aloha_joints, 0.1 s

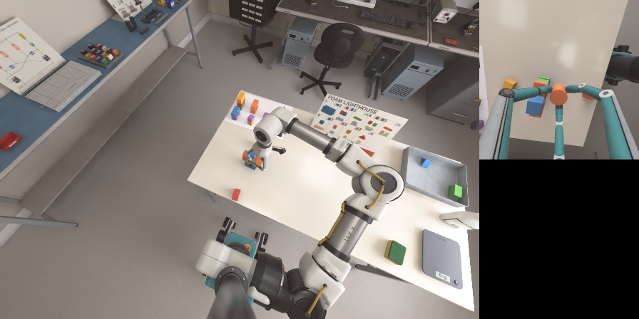R joints 119 17 -102 92 -69 85 95, 483 59 196, -1 0 -100, -92 39 1, 30, tips 0 -22 199, 17 10 199, -19 11 199. Torso joints 265. Camera 132 18 987, 38 16 -91, 38 -93 0
[2.073, 0.303, -1.776, 1.614, -1.200, 1.481, 1.653, 0.17, 0.000, -0.022, 0.199, 0.017, 0.010, 0.199, -0.019, 0.011, 0.199, 0.265]

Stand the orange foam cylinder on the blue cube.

[2.098, 0.192, -1.747, 1.390, -1.156, 1.559, 1.557, 0.09, 0.000, -0.018, 0.198, 0.013, 0.008, 0.198, -0.015, 0.009, 0.198, 0.265]
